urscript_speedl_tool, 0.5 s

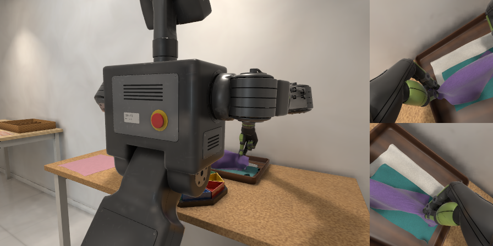R 274 297 1025, -29 90 -32, 47 43 77, 0, tips 14 42 125, 24 47 125, 7 51 128, -10 43 56, -22 42 51. L 108 281 1115, 6 98 -18, -53 -12 -84, 0, tips 14 -38 125, 24 -48 125, 6 -49 125, -10 -43 56, -22 -42 51. Base. Camera 386, 0 14 99, 100 -1 0

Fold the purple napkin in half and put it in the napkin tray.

speedl(in_tool([0.007, 0.013, 0.026, 0.08, 0.01, 0.01]), a=5) # right
rq_move(255) # right
set_thumb([0.000, 0.000, 0.000]) # right
set_index([0.000, 0.000, 0.000]) # right
set_middle([0.000, 0.000, 0.000]) # right
set_ring([0.000, 0.000, 0.000]) # right
set_little([0.000, 0.000, 0.000]) # right
speedl(in_tool([-0.006, 0.011, 0.036, -0.07, -0.01, -0.01]), a=5) # left
rq_move(255) # left
set_thumb([0.000, 0.000, 0.000]) # left
set_index([0.000, 0.000, 0.000]) # left
set_middle([0.000, 0.000, 0.000]) # left
set_ring([0.000, 0.000, 0.000]) # left
set_little([0.000, 0.000, 0.000]) # left
set_base([0.000, 0.000, 0.000])
